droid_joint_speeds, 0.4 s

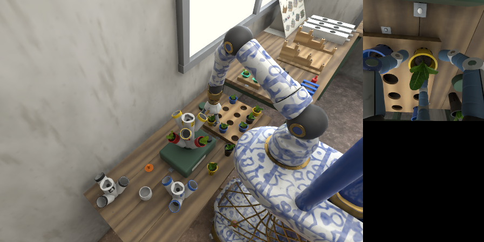R joints 8 59 -9 106 27 17 -14, 470 -120 66, 0 0 -100, 90 -43 0, 58, tips 0 -38 147, 32 19 147, -32 18 147. Torso joints 575. Base. Camera 71 555 980, 44 -47 -77, -75 -66 -3

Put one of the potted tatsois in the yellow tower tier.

[0.00, 0.01, 0.00, -0.01, 0.00, 0.00, 0.00, 0.66, 0.000, 0.011, 0.000, -0.012, -0.008, -0.001, 0.014, -0.008, 0.000, 0.000, 0.000, 0.000, 0.000]
